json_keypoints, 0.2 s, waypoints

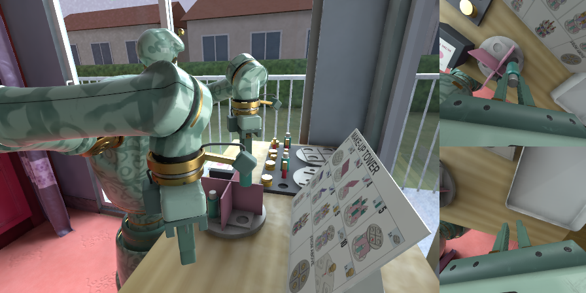R 532 -399 212, 0 0 -100, 68 -73 0, 17. L 494 -80 215, 0 0 -100, 60 -80 0, 20. Base. Camera 702 -601 469, -44 82 -37, 88 47 -4
{"right": {"points": [532.0, -399.3, 331.7, 519.1, -385.9, 211.7, 544.2, -413.0, 211.7]}, "left": {"points": [494.1, -80.5, 335.4, 506.4, -96.3, 215.4, 482.4, -64.0, 215.4]}, "base": [0.0, 0.0, 0.000]}

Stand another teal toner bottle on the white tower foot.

{"right": {"points": [532.2, -398.9, 331.8, 519.2, -385.4, 211.8, 544.4, -412.5, 211.8]}, "left": {"points": [491.5, -93.2, 285.5, 503.3, -108.9, 165.5, 480.6, -78.3, 165.4]}, "base": [0.0, -0.1, 0.000]}
